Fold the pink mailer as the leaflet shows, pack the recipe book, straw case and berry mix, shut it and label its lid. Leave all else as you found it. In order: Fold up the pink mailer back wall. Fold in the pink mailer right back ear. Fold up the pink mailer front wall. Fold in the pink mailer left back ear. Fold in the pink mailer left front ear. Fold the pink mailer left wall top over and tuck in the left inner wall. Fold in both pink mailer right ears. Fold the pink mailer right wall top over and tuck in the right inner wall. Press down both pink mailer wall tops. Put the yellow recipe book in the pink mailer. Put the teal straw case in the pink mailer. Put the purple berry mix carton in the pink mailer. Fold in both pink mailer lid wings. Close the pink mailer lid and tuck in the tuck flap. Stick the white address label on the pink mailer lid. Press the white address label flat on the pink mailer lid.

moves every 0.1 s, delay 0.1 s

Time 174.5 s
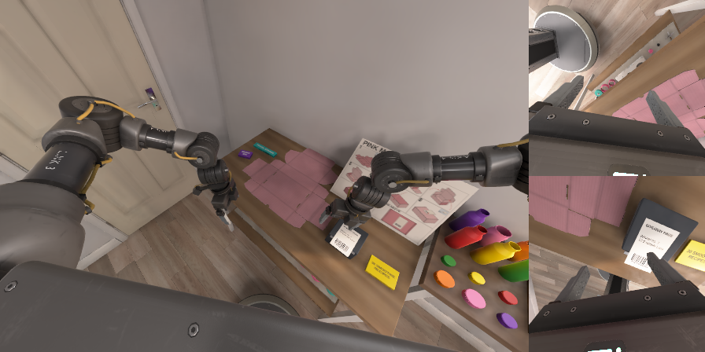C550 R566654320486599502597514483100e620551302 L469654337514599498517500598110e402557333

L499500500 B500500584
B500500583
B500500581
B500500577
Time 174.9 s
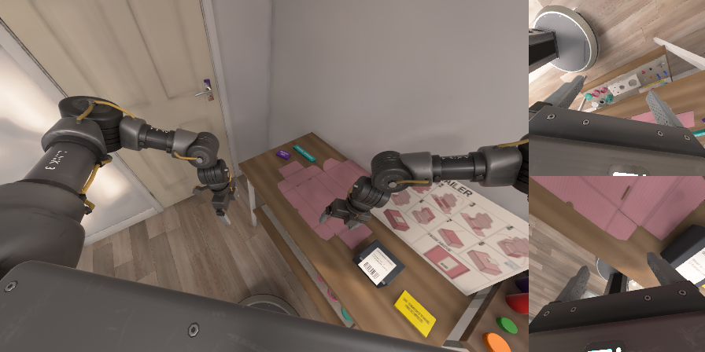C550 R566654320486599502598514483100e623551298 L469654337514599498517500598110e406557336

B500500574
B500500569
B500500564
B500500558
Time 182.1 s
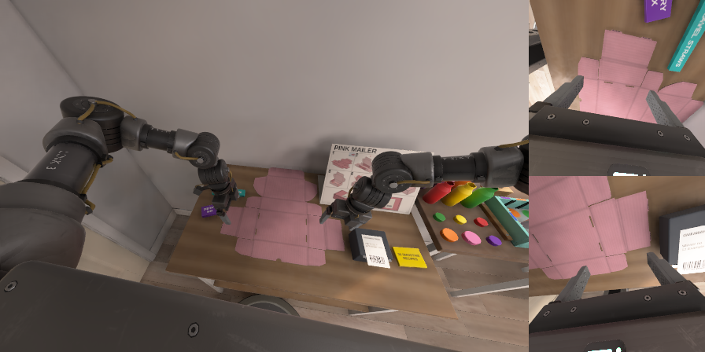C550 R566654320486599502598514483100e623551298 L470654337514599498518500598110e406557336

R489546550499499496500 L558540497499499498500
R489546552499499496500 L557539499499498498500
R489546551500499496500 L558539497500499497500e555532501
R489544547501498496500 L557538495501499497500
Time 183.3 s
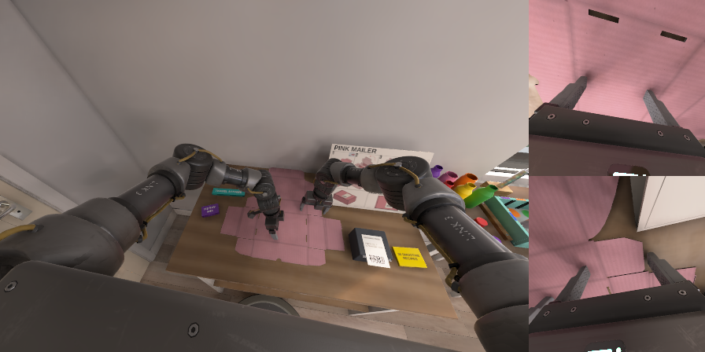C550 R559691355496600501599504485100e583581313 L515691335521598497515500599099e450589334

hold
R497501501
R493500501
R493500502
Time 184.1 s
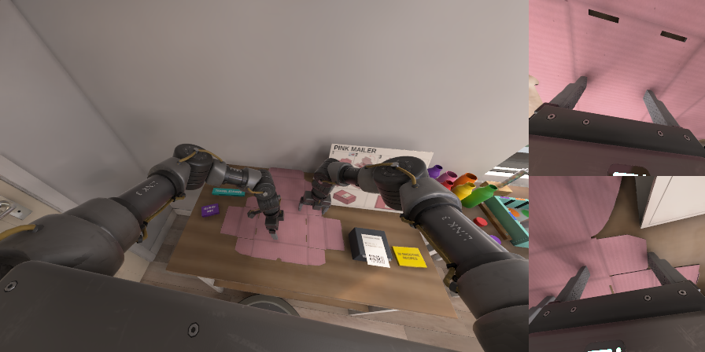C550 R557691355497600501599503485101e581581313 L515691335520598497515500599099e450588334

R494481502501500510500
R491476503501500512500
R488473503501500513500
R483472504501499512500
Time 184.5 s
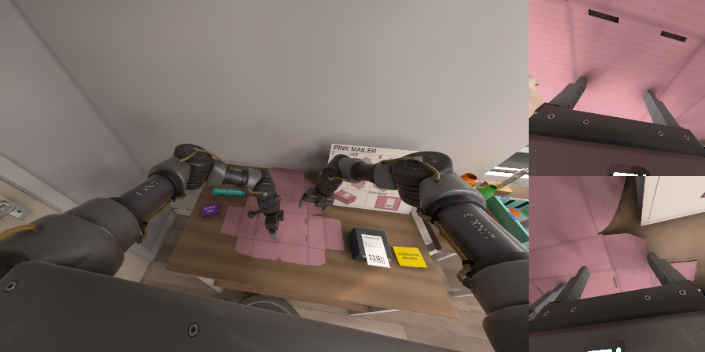C550 R556684355486599503598514485102e591576312 L515691335520598497515500599099e450588334

R479475504501499510500
R476479505501500509500
R477485505501500508500
R483492504
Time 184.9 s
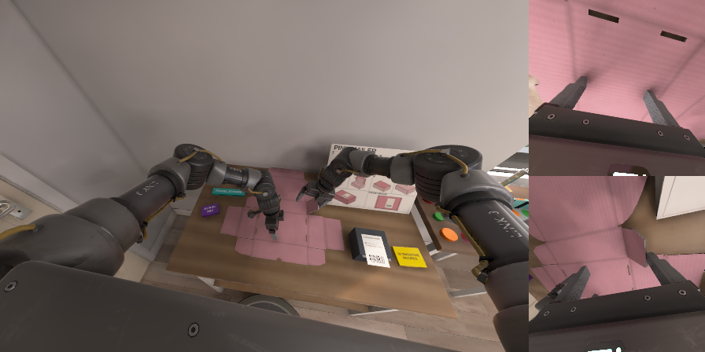C550 R550674356474596504595526485101e597571311 L515691336520598497515500599099e450589334

R493497503
R509500504500500504500
R523501505501500505500
R531509506501500506500
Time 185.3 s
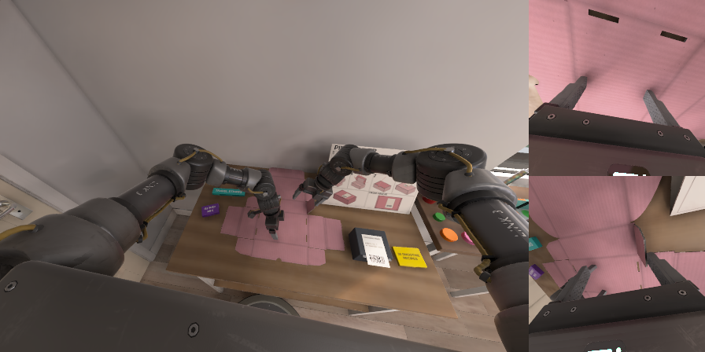C550 R547671357469595505594531486100e599571311 L515691335521598497515500599099e450588334

R527516507500500505500
R518523507500500503500
R508523507
R502517504
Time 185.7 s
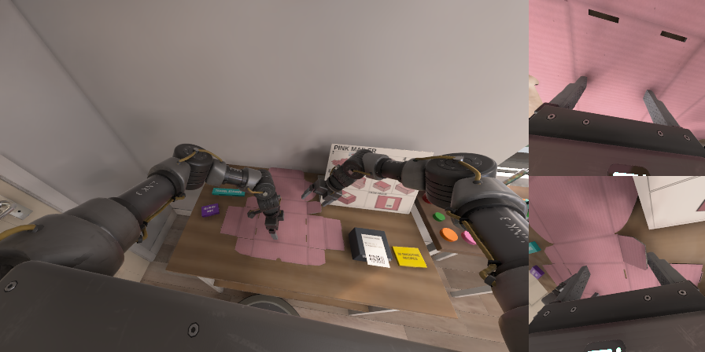C550 R557676359463593506592537486100e603575308 L515691335520598497515500599099e449588334

hold
hold
R500501501
hold
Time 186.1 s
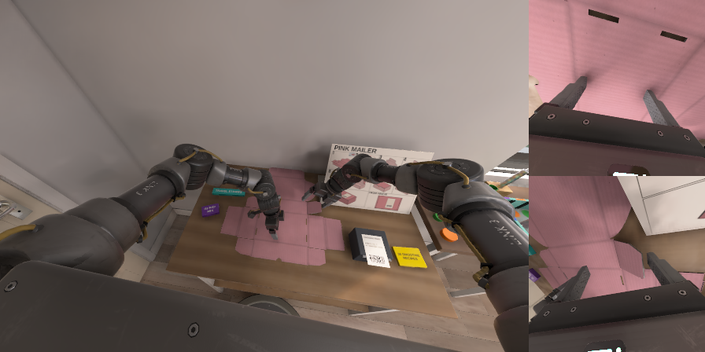C550 R558680360463593506592537486100e602578308 L515691335520598497515500599099e450588334

hold
R500501502
R501502503
hold
hold
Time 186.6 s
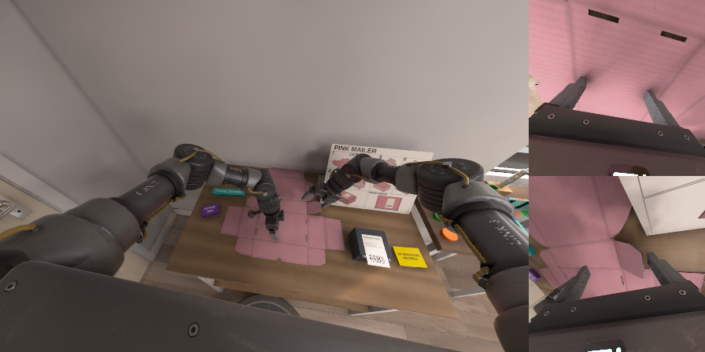C550 R558680360463593506592537486100e601578308 L515691335520598497515500599099e450588334

R500502502
hold
hold
R501501502500500500460
R501501502500500500460
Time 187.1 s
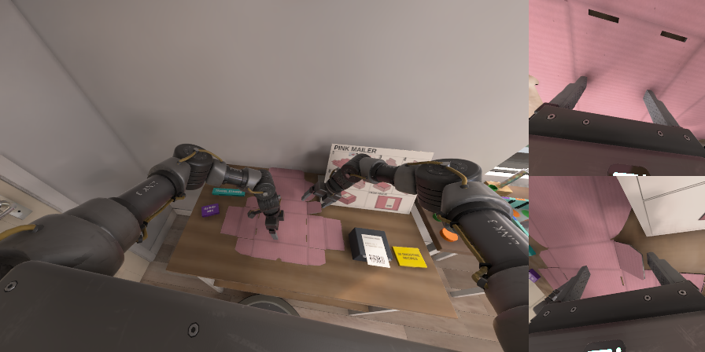C550 R558680360463593506592537486100e601578308 L515691335520598497515500599099e450588334

R501501502500500501460
R500501501499500501460
R499502501499500500460
R499502502500500500460
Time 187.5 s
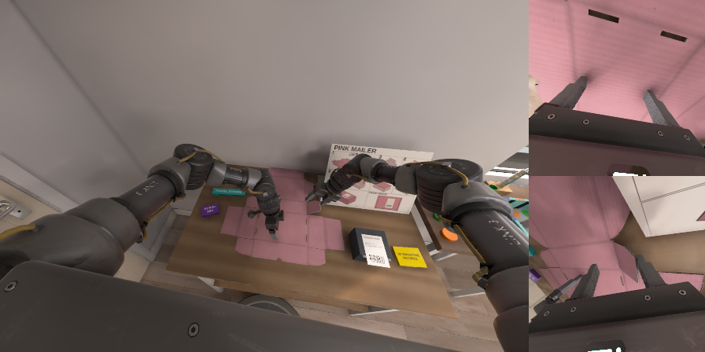C550 R558680360463593506592538486060e601578308 L515691335520598497515500599099e450588334

R500502502500500500460
R500501501500500500464
hold
hold
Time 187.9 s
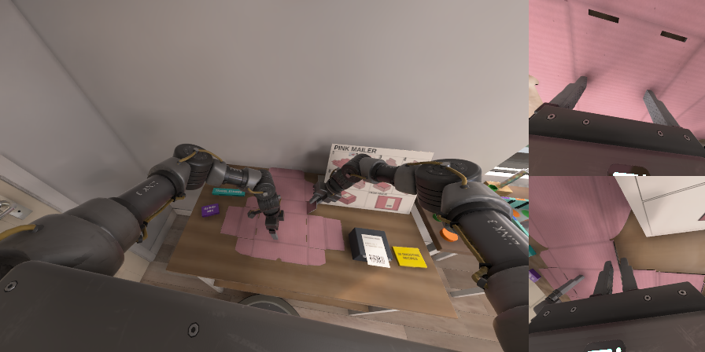C550 R558680360463593506592537486015e601578308 L515691335520598497515500599099e450588334

hold
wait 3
R501500500501499500500
R500499498503498500500
R500497494505496499500
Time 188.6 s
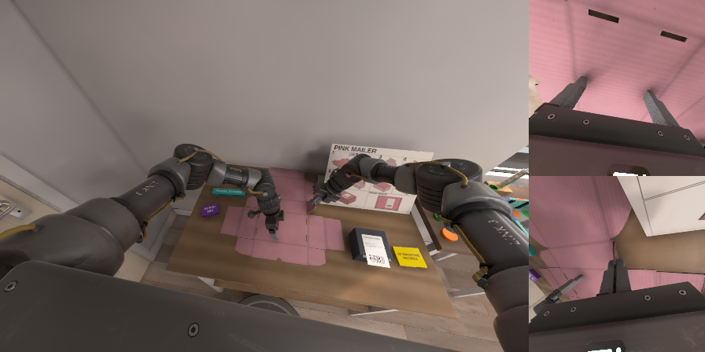C550 R558680360463593507592537486002e601578308 L515691335520598497515500599099e450588334

R499495490506494498500
R499494486507492497500
R498494483508491497500
R498495480508490496500
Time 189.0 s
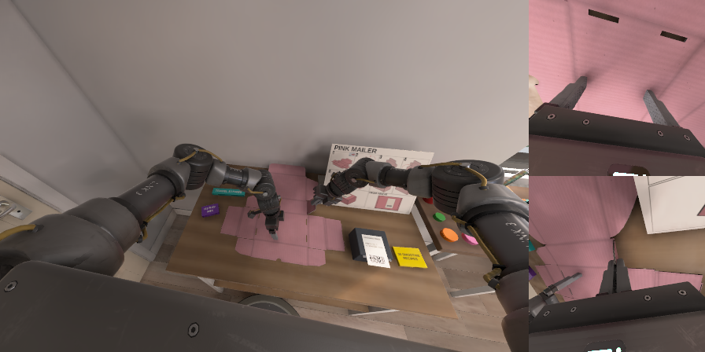C550 R558678357466593515593536494003e608576304 L515691335520598497515500599099e450588333

R498497478509490495500 L499512500
R496500477509490493500
R496503477508490492500
R496507477507491492500
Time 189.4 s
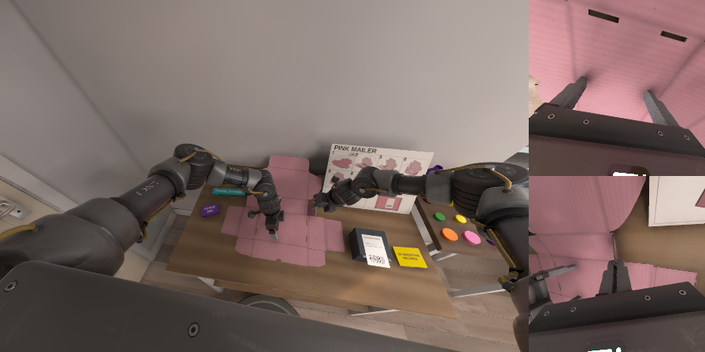C550 R557676352469592525595530506004e616574301 L515691335520598497516500599099e450588334

R497510477508492491500
R498514478508493490500
R498517479507494489500
R499519482507495489500
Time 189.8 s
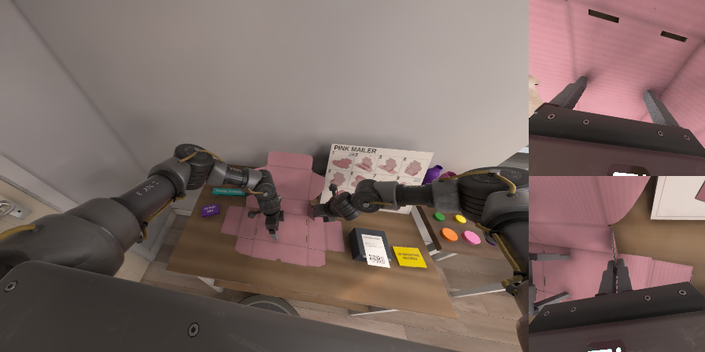C550 R556677344478590538597517518004e618576299 L515691335520598497516500599099e450589334

R500520484507496488500
R500520488506497489500
R501520492505497490500e490519499
R504520499501492496500e501518491
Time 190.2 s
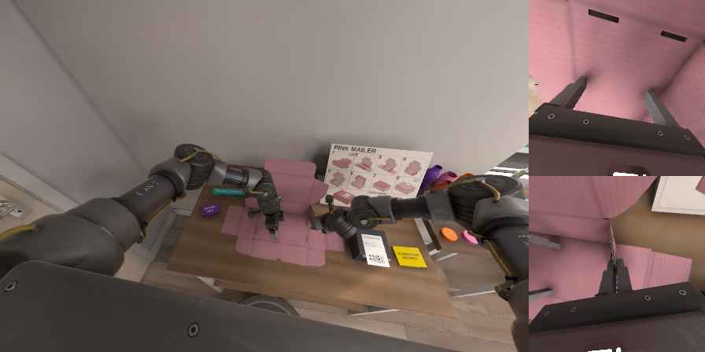C550 R555681338486586549597503522004e616581299 L515691335520598497516500599099e450589334

R506521506497487501500e511513486
R507523510496485502500e509513487
R505527510496487501500 L499510500
R503527509494493499500 L499499501e498496502
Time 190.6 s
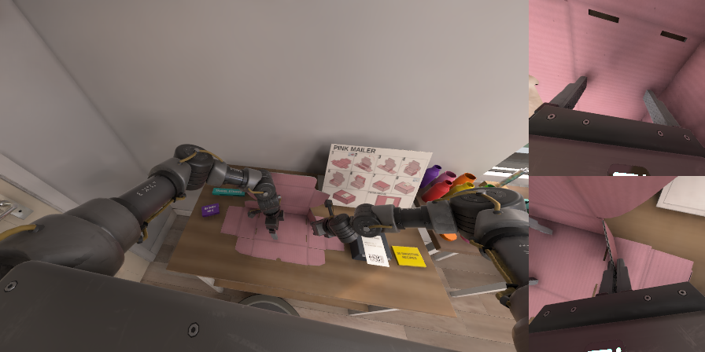C550 R556686337482586548594501533004e620586295 L515691336520598497516500599099e450589335

R501524507493497498500 L499489501e495489505
R500518505494500498500 L499488503
L500493502
hold
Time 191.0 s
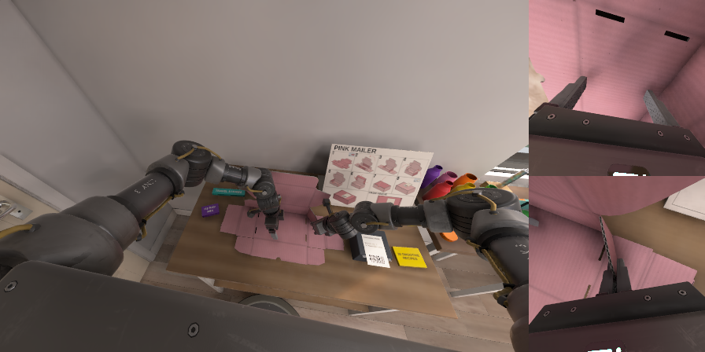C550 R557690338480588543591501541003e618586295 L515688335521598497515500599100e449586335

R501514501497500499500
hold
hold
hold
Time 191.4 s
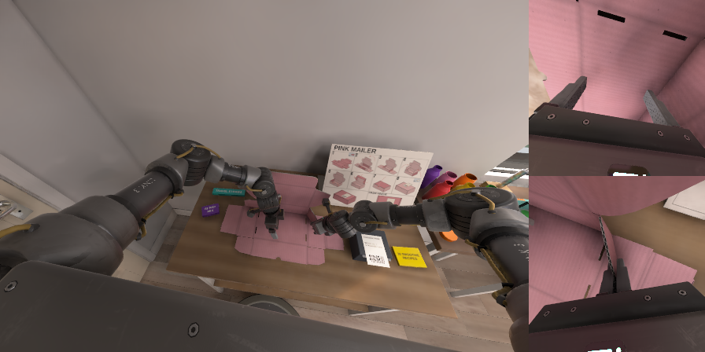C550 R557690339480588543591500541003e618586295 L515687335521598497515500599100e449586335

hold
L501502504
L501503505
hold
hold
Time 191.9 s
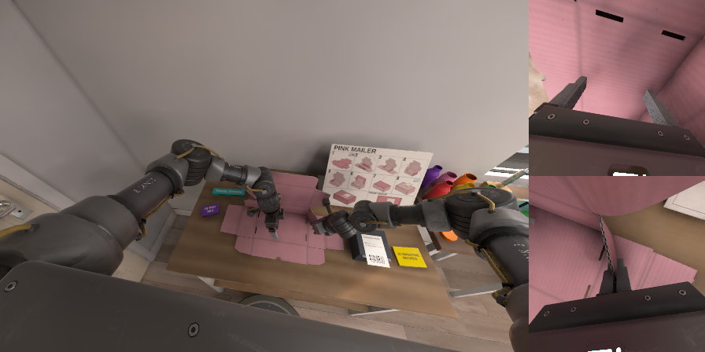C550 R557690339480588543591500541003e618587295 L515687335521598497515500599100e449586335

hold
L488493492509502494460e463507500
L475484482518503487500e431511498
R501515501498500501500 L465477474524504482500e414511493
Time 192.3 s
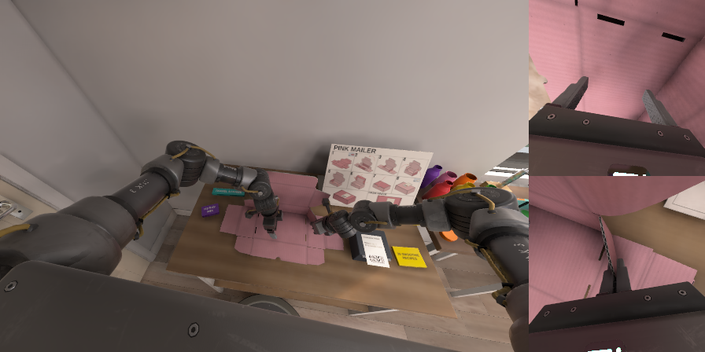C550 R557690339480588542591501541003e617587295 L513687334523597501516496599095e445587335

R501516501498500504500 L465474472525504481500
R501516501499500505500 L472479473522503485500
R501516501500500505500 L482487477518502490500
R501516501500500504500 L490494480515502493500e457538462
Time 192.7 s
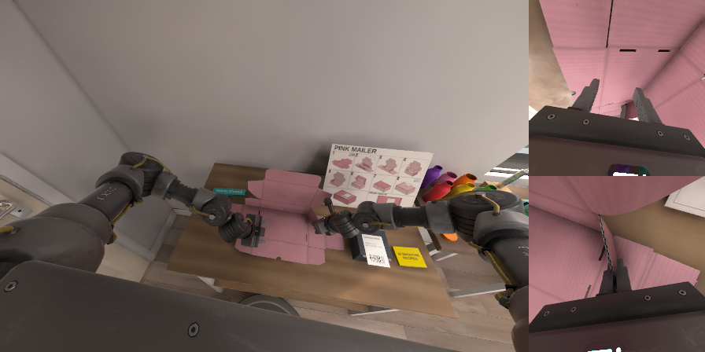C550 R558690339477588542591505541003e620587294 L502677324545585528516461591060e415592331

R501516500499500504500 L492497480514502494500e462546453
R501516500499500503500 L491498480514501494500e469552444
R501517500500500504500 L490499480515501494500e479555438
R501517500500500505500 L491502479516501495500e489552438
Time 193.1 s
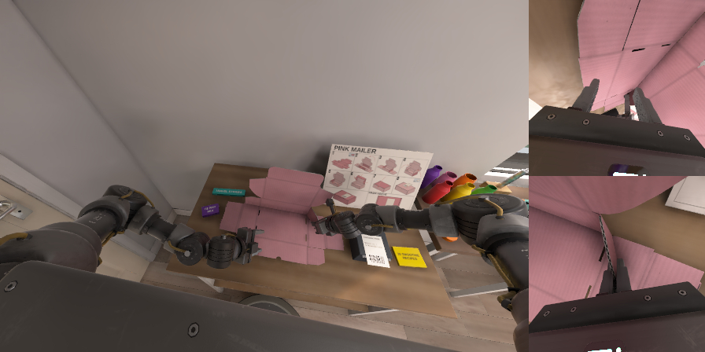C550 R557690339472586543591510541003e621588292 L497675313554572543514442580060e400608314

R500517500500500505500 L492504479517500496500e496545441
R500518500501499504500 L495509484517499497500e504536451
L502521493514498499500
L506526501510498500500
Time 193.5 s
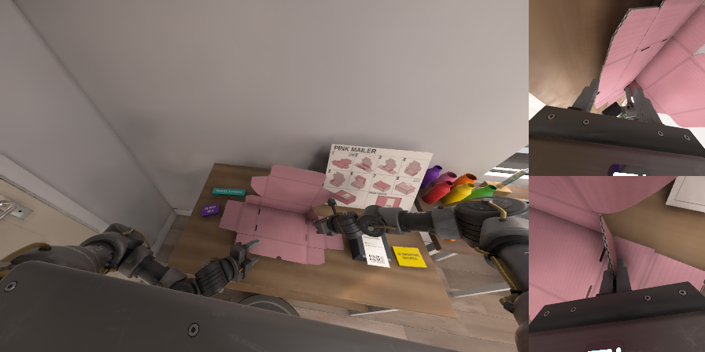C550 R557690339467584543590514541003e623588291 L494677305557559557511425566060e397625293

R500518500500500501500 L506517504505498500500
hold
hold
hold
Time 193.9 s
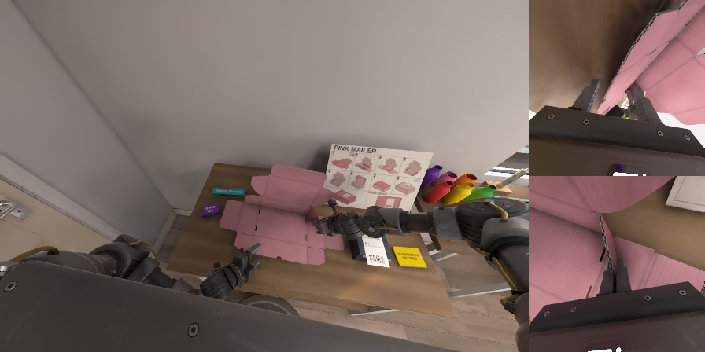C550 R557690339467584543590515541003e623589290 L495682305556554562510421560060e402631287

hold
hold
L502501504
hold
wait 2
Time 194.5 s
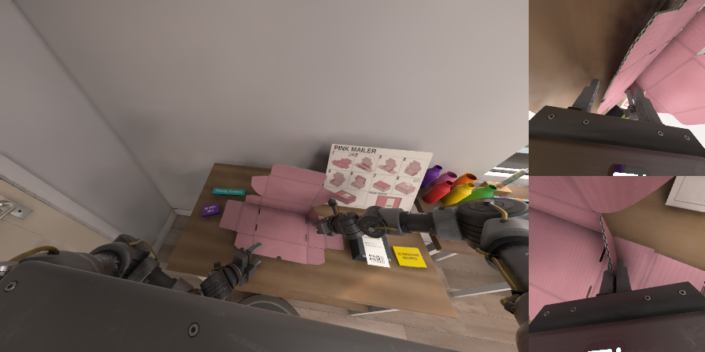C550 R557690339467584543590515541003e623589290 L496682306556554562510421561060e402631287

L505501515
L508501526
L507499525
L504498513
